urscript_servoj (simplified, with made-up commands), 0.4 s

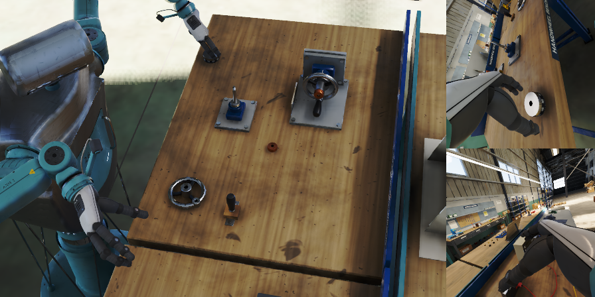R joints 23 114 24 132 60 -90 143, 452 -426 440, 87 -2 -49, 8 -98 18, 96, tips 15 -12 123, 21 106 124, 4 106 125. L joints 94 119 -102 101 128 -45 -97, 317 591 45, 30 26 -92, -65 76 0, 80, tips 15 1 124, 24 -94 125, 6 -94 125. Torso joints 267. Base. Camera 852 -1076 1507, -20 63 -75, 97 22 -7
right: servoj([0.4030, 1.9843, 0.4161, 2.3119, 1.0513, -1.5761, 2.4949])
right: rq_move(0)
right: set_thumb([0.015, -0.012, 0.123])
right: set_index([0.021, 0.106, 0.124])
right: set_middle([0.004, 0.106, 0.125])
left: servoj([1.6441, 2.0753, -1.7818, 1.7594, 2.2303, -0.7787, -1.6851])
left: rq_move(44)
left: set_thumb([0.015, 0.001, 0.124])
left: set_index([0.024, -0.094, 0.125])
left: set_middle([0.006, -0.094, 0.125])
set_torso([0.267])
set_base([0.000, 0.000, 0.0000])

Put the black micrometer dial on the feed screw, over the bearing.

left: servoj([1.6590, 2.0508, -1.8460, 1.7485, 2.2403, -0.7310, -1.7132])
left: rq_move(89)
left: set_thumb([0.015, -0.008, 0.124])
left: set_index([0.024, -0.083, 0.125])
left: set_middle([0.006, -0.085, 0.125])
